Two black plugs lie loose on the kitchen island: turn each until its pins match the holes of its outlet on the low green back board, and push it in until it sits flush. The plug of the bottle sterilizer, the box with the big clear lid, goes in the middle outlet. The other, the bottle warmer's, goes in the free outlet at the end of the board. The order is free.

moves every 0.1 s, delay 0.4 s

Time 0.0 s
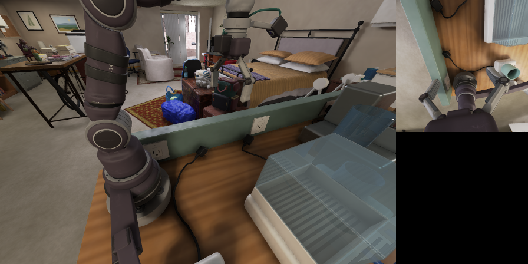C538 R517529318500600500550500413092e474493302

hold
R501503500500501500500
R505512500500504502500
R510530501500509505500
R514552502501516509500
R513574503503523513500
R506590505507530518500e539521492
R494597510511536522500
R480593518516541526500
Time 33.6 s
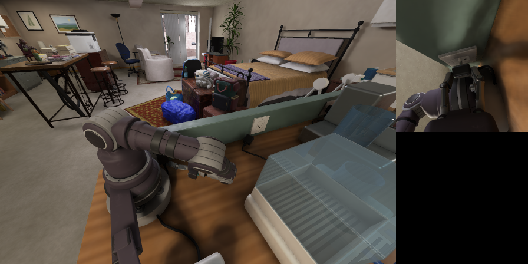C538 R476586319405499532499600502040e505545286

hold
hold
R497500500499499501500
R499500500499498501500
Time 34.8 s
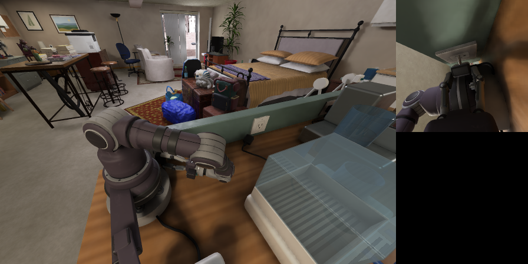C538 R476586318402497520497600499039e506545291

R494502502504488501500
R493502502504492501500
hold
R495502501
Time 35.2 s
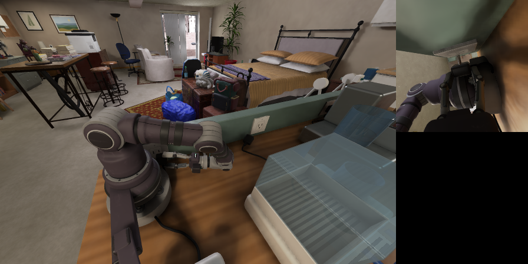C538 R476586318400496498496600500039e506546302

hold
hold
R498502501
hold
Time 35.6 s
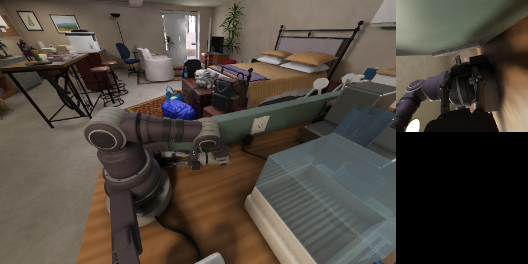C538 R475586319401495490495600503039e505547305

hold
R497502501501497498500
R496503502501494497500
R495503502501493497500
R495504502
hold
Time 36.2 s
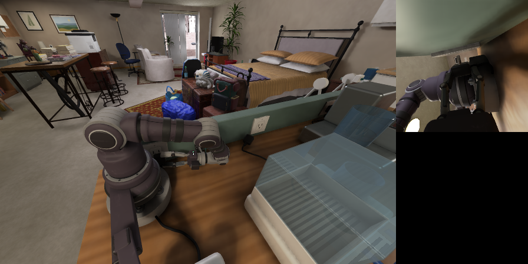C538 R474586319401495489495600503039e505547305

hold
R496504501
hold
hold
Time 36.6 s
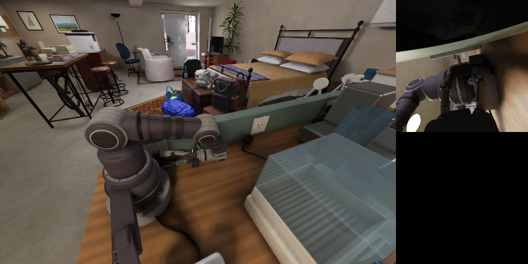C538 R474586319402497482496600503039e505546308

R498501501496500496500
R499498501492499494500
R499498501491498494500
R499499501
R499500500
